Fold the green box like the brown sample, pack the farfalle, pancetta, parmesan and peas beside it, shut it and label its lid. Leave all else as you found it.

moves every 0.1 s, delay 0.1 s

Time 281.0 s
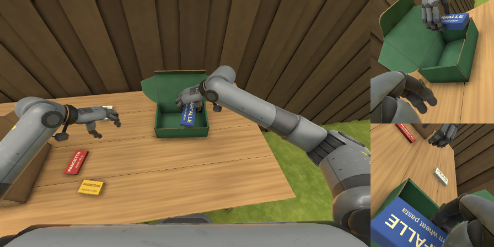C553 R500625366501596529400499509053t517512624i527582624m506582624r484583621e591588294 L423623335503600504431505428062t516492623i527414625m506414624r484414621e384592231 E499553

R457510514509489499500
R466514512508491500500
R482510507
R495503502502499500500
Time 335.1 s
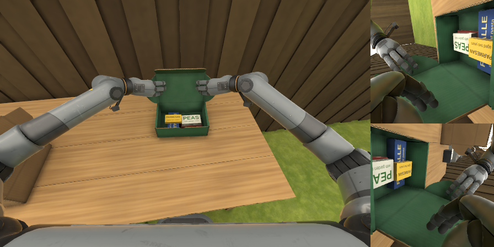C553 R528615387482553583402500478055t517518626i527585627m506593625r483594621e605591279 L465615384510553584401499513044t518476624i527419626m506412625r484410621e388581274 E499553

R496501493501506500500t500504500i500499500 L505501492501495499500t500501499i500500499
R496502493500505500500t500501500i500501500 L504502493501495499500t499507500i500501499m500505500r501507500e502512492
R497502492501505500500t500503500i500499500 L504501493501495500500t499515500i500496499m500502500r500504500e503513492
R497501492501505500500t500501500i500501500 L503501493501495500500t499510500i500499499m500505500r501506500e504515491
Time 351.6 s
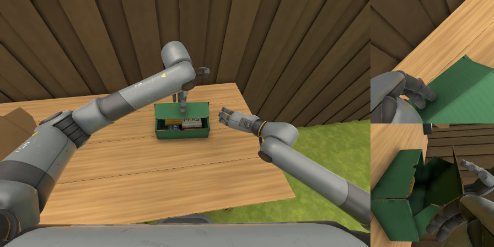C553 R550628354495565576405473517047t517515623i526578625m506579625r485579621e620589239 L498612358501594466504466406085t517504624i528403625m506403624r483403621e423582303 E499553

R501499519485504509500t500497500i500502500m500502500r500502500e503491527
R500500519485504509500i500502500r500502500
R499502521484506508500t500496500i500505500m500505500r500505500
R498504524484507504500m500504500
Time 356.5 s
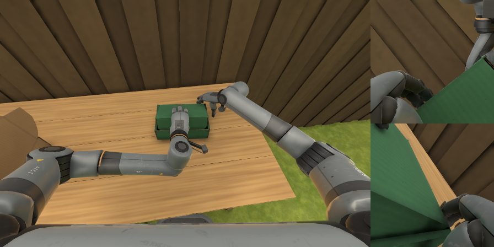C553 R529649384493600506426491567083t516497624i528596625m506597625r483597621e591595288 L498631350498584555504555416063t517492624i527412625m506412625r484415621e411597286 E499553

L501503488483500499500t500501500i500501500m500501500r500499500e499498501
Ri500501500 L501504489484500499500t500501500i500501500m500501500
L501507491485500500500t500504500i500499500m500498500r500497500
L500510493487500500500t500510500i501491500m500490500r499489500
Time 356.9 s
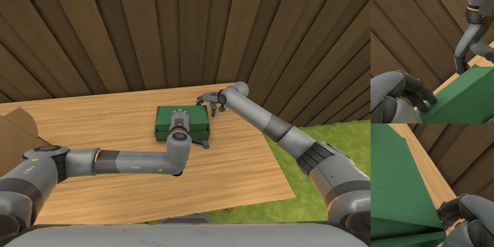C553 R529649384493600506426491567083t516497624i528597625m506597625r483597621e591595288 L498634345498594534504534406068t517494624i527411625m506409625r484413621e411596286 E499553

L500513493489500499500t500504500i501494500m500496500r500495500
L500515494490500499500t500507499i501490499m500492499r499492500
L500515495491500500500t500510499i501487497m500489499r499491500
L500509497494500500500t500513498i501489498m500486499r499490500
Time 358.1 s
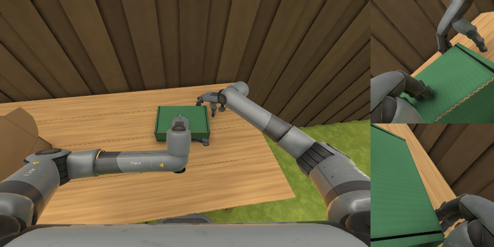C553 R529649385493600506426491567083t516497624i528597625m506597625r483597621e591595288 L499641342499598519504519402096t517513622i529395624m506386623r482394621e412598285 E499553

Lm500508501
Lm500509502
R501498501 L499502499i500498499m500509502
R507487506500501500500 L497484500m500510502e497493505
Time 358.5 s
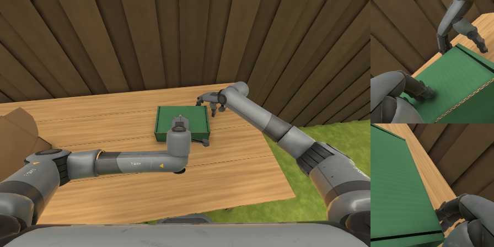C553 R529649385493600506426491567083t516497624i528597625m506597625r483597621e591595288 L499640342500598519504519402096t517513622i529396624m506388623r482394621e412598285 E499553

R514476511 L493466502t500498501i500501500r500502500e493486508
R517469507500501500500 L481461505503499500500t500496501i500501500m500501500r500503500
R518468498t501501500 L466469506507498501500t500490503i500504501m500501500r501506500
R519470490t501500500i500499500 L456476508510498502500t500496501i500501499m500503499r500503499
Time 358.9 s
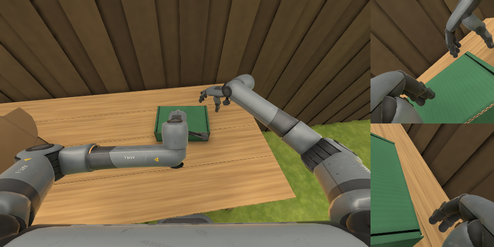C553 R535639387493600506427491568083t516497624i528597625m506597625r483597621e596591288 L493628342499598521505521402096t517511623i528401626m506396625r482396622e404592284 E499553

R520476485t500501500i500498500m500498500r500498500 L452481509510498502500t500496501i500497499m500501500r500505499e462478479
R521485479499500499500t500504501m500499500 L451482510510498501500t500490502i500501500m500502500r500504500e462474475
R522491474t500502500i500498500m500498500r500497500 L451482510510498501500t500497500i500498498m500504500e464472472
R522495470t500503500i500498500m500499500 L451482509511497501500t500498499i500503498r501506500e468470471
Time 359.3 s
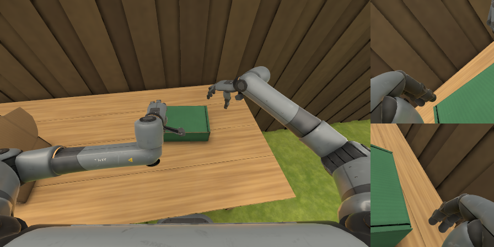C553 R544630379494600506427492568079t517500624i528595625m506595625r483595621e606588280 L472619347496593535507535407082t517501625i528406627m506399625r483402621e388582274 E499553

R522495468499501500500t500509501i500495501m500497500r500497500 L451482509511497501500t499499499i500503498m500506500
R522495468t500499500i500499500m500500499r500498500 L451483509510498502500t500494499i499506499m500505500r500505500
R522496469t500505500i500496500m500498500r500497500 L451483510510498502500t500495500i500503500m500507500r500505500
R523497469499500499500t500497499i500500499m500498500 L451483510511498501500t500496500i500504500m500510500r500505500
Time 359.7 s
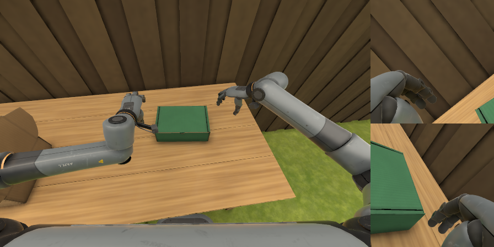C553 R553627366494600506428492569073t517504624i528592625m506594624r483592621e616584267 L451611352493587549509550414073t517497624i527410625m506406625r483408621e377567260 E499553

R523496469t500501500r500498500 L450483510511498501500t500495500i500504500m500507500r501507500e488460474
R523496468t500509500i500495500m500495500 L450482509510497501500t500492500m500505500
R523496469499501500500t500502500i500497500r500497500 L451482510510497501500t500490500i499506500m500505500r501507500
R523496469t500503500i500496500m500498500 L451483510510498502500t500492500m500505500
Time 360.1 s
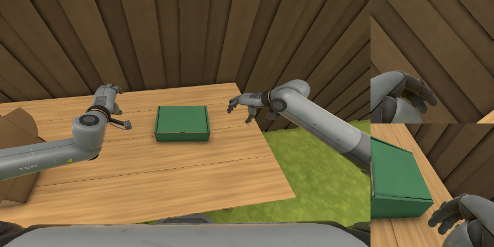C553 R564625351495600505428493569062t517509624i527587625m506589624r484589621e624576253 L427602357490577563511564424057t517489624i527415625m506415625r484416621e373551250 E499553

R522496469t500498499m500498500e512471469 L451483510510498502500t500496500i499506500m500507500r501507500
R522496469499500499500t500501500i500498500m500499500r500498500 L451483510510498501500t500498500i500505500
R521496471t500506500i500495500m500497500 L454484509510498501500t500497500i500505500m500505500r500505500
R513498481t500499500i500500501m500499500 L471490505i499505500m500505500r500504500
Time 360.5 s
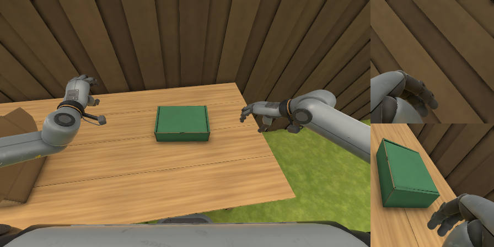C553 R574624338496600505428494569060t517509624i527585625m506587625r484587621e628564239 L406595362486566574511575435045t517484624i526422625m506422625r485423621e374539244 E499553

Ri500501500 L490496502502499500500t500496500i500505500
R501500501499500500500 Lt500495499i500504499r500502500
Lt500488498i499507499m500503499
R500500500i500501500 Lt499499500i500500499m500501500
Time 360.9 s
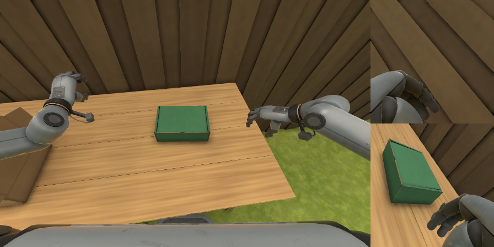C553 R575623336496600504428494569062t517507624i527585625m506586625r484586621e628563237 L403594362486565575512576436033t517477623i526429624m506426624r485426621e374538243 E499553

Li500498500
hold
L501500499i500499501
hold
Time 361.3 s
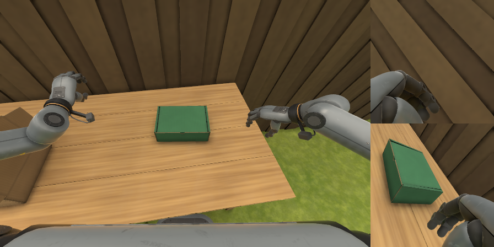C553 R575623336496600504428495569062t517507624i527586625m506586625r484586621e628563237 L404594362486565575512576436036t516479624i526427624m506427625r485426621e374538244 E499553

hold
R500500500
hold
B499500498
B495500493
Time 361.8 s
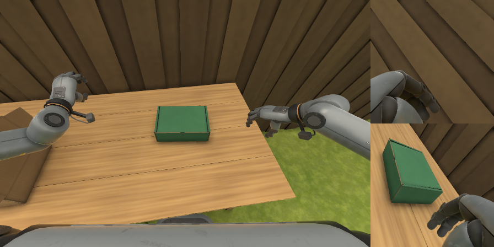C553 R575623336496600504428495569063t517507624i527586625m506586625r484586621e628563237 L404594362486565575512576436036t516479624i526427625m506427625r485426621e374538244 E499553

B489500485
B484500476
R501499497 B478501468
R501499498500501500500 B473501460
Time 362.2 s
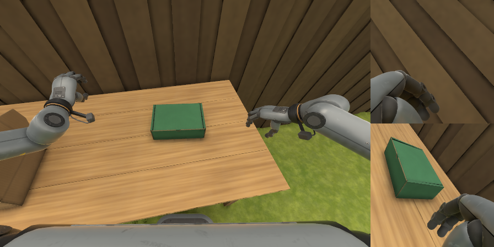C553 R575623336496600504428495569063t517507624i527586625m506586625r484586621e629563237 L404594362486565575512576436036t516479624i526427625m506427625r485426621e374538243 E499553

L501499499 B468501454
R501499499 B464502450
B459502443
R500500498 L501499499 B455503437
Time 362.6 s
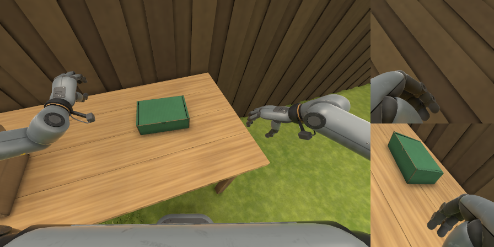C553 R575623336496600503429495570063t517507624i527586625m506586625r484586621e628562236 L404594362486565575512576436036t516479624i526427625m506427625r485426621e374538243 E499553

L501499499 B452503433
B449504428
R500499499 B446504425
B444504422
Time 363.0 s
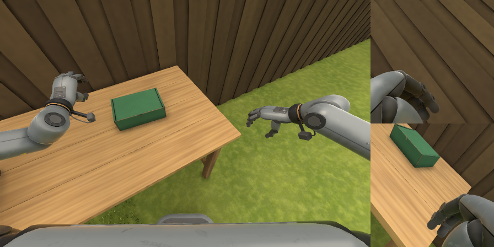C553 R575624335496600503429495570063t517507624i527586625m506586625r484586621e628563236 L404594362485565575512576436036t516479624i526427625m506427625r485426621e374538243 E499553

B442504421
L500500499 B441505419
L500500500 B441505417
B441505417
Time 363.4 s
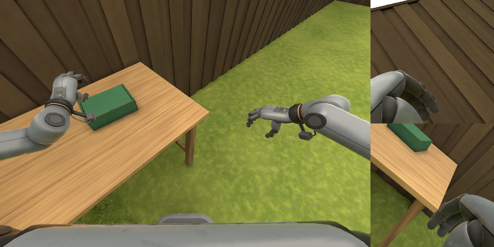C553 R575623336496600503429495570063t517507624i527586625m506586625r484586621e628563237 L404594362485565575512576436036t516479624i526427625m506427625r485426621e374539244 E499553

B442505420
B442505421
B444505423
B446504426
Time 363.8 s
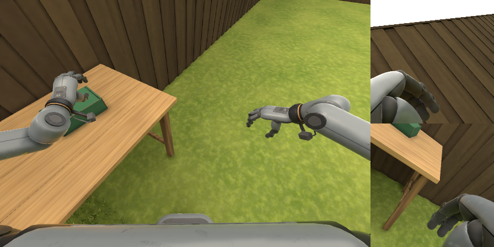C553 R575623336496600504429495570063t517507624i527586625m506586625r484586621e627563243 L404593362485565575512576436036t516479624i526427625m506427625r485426621e373539243 E499553

B449504430
L498501500 B452504434
B456504438
B460503445
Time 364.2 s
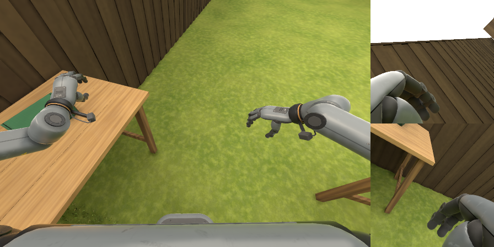C553 R575623336496600504429495570063t517507624i527586625m506586625r484586621e628563242 L404593362485565575512576436036t516479624i526427625m506427625r485426621e373538244 E499553

R499500501 B464503453
B468502459
B473502466
R499500501 B479502474
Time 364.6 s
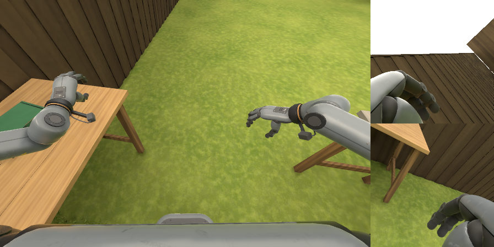C553 R575623336496600504429495570063t517507624i527586625m506586625r484586621e628563240 L404593362485565575512576437036t516479624i526427625m506427625r485426621e374538244 E499553

L499501501 B485501481
L498501501 B490501489
R499501502 B495501495
B496501501
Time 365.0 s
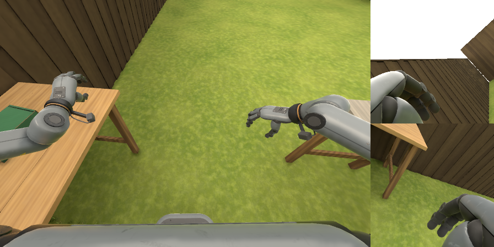C553 R575623336496600504429495570063t517507624i527586625m506586625r484586621e628563237 L404593362485565575512576437036t516479624i526427625m506427625r485426621e374538244 E499553

B490501509
B480501521
R499498498 L499498496501500500500 B471500536
R498497496501499500500 B462499553
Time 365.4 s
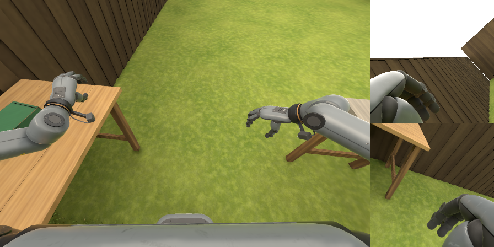C553 R575624335496600503429495570063t517507624i527586625m506586625r484586621e628563236 L404594362485565575512576436036t516479624i526427625m506427625r485426621e374538243 E499553

R498498498 L497499496 B454497564
B447496571
L500499498 B441495575
L501498497 B436494578
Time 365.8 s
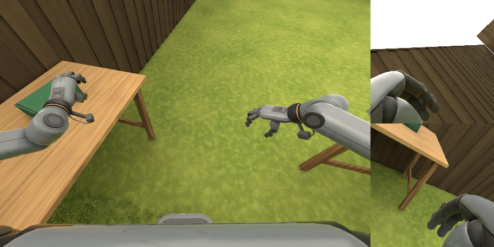C553 R575624336496600503428495569063t517507624i527586625m506586625r484586621e629563237 L403594361486565575512576437036t516479624i526427625m506427625r485426621e375538250 E499553

R501499498 B433494580
B431493581
B430493580
B431493579
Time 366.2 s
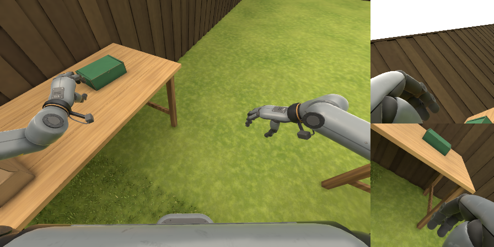C553 R575623336496600504428495569063t517507624i527586625m506586625r484586621e629563237 L403594361486564575512577437036t516479624i526427625m506427625r485426621e376537251 E499553

B433493573
B436494568
B441494561
B447495554
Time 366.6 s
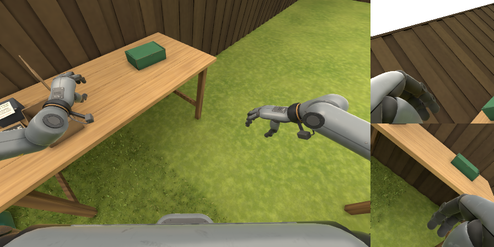C553 R575623336496600504428495569063t517507624i527586625m506586625r484586621e629563238 L403593362486564575512577437036t516479624i526427625m506427625r485426621e375537250 E499553

R501501501 B454496546
R501501501 L502501503 B462497535
B471497527
B480498518
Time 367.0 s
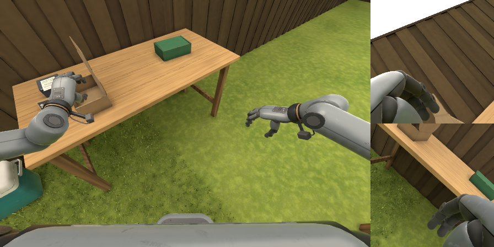C553 R575623336496600504428495569063t517507624i527586625m506586625r484586621e629563238 L403593362486564575512577437036t516479624i526427625m506427625r485426621e374538244 E499553

R502501502 L501501504 B490498507
B499498501
L501501503 B510498505
B520498516
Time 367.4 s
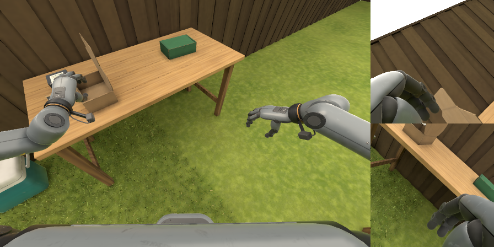C553 R575623336496600504428494569063t517507624i527586625m506586625r484586621e628563238 L404593362486564575512577437036t516479624i526427625m506427625r485426621e374538245 E499553

B530499529
R498501503 L498502502 B539500542
B548501548
B555502551
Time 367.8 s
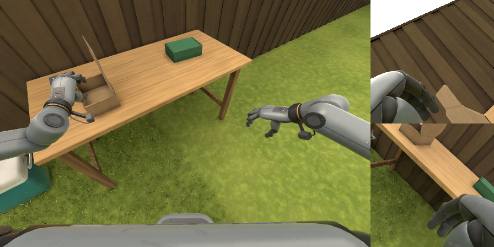C553 R575623336496600504428494569063t517507624i527586625m506586625r484586621e629563233 L403593362485564575512577437036t516479624i526427625m506427625r485426621e374538243 E499553

B561503554
B565504555
B567505555
B569505554
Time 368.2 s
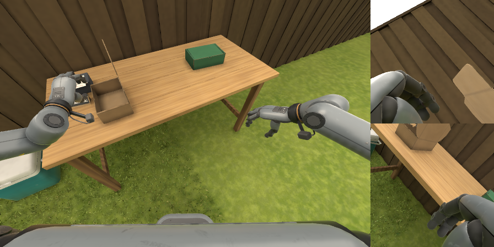C553 R574623336496600504428495569063t517507624i527586625m506586625r484586621e628563237 L403593362485564575512577437036t516479624i526427625m506427625r485426621e374538244 E499553

B568505551
R499500500 B566505547
B562505544
B556505539
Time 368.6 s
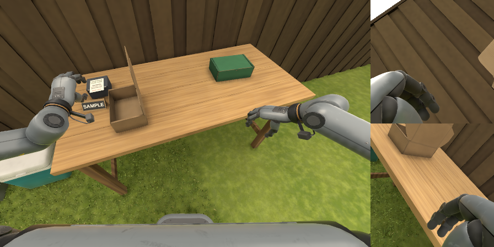C553 R574624336496600504428495569063t517507624i527586625m506586625r484586621e628563232 L403594361486564575512576437036t516479624i526427625m506427625r485426621e374538242 E499553

B549504531
B541503523
B532503516
R502499497 L502498498 B523503511
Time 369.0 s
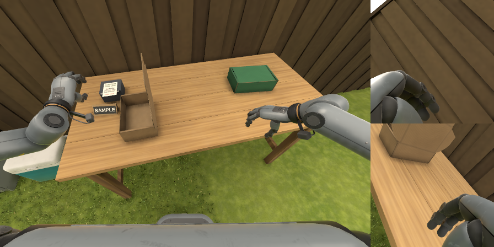C553 R575624336496600503428495569063t517507624i527586625m506586625r484586621e629563236 L403594361486565575512576437036t516479624i526427625m506427625r485426621e374538243 E499553

B512502504
hold
hold
hold
